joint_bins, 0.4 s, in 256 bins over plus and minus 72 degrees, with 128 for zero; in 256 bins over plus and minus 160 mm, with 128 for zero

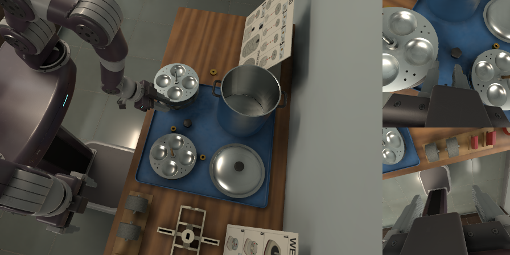R joints 1 1 14 127 0 38 -1, 333 -197 341, 0 0 -100, 0 -100 0, 94. L joints -5 32 55 110 16 -60 6, 401 216 126, 65 19 -73, 27 -96 -1, 28. Torso joints 829. Base. Camera 606 -194 971, -10 37 -92, 97 24 0

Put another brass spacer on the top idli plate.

128 128 128 128 128 128 128 255 119 140 129 115 125 128 127 75 128 128 128 128
